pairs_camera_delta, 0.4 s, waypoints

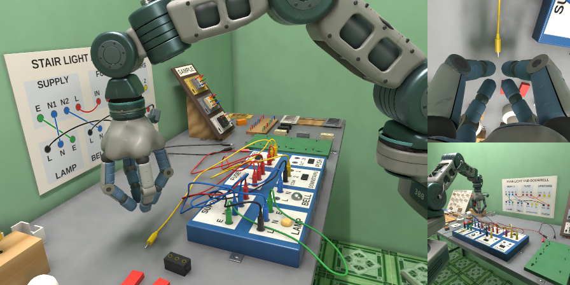R -134 105 590, 6 94 33, 50 26 -83, 20, tips 0 -19 157, 19 0 157, 0 19 157, -19 0 157. Base. Camera 396, -5 -94 -33

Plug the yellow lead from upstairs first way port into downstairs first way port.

position x=+2 y=+43 z=+18 rotation rx=-1.6 ry=-1.4 rz=+0.7 grip=+1 thumb thumb_x=+0 thumb_y=+0 thumb_z=+1 index index_x=+1 index_y=+0 index_z=+1 middle middle_x=+0 middle_y=+1 middle_z=+1 ring ring_x=+0 ring_y=+0 ring_z=+1 | base forward=+0 left=+0 turn_left=+0.0
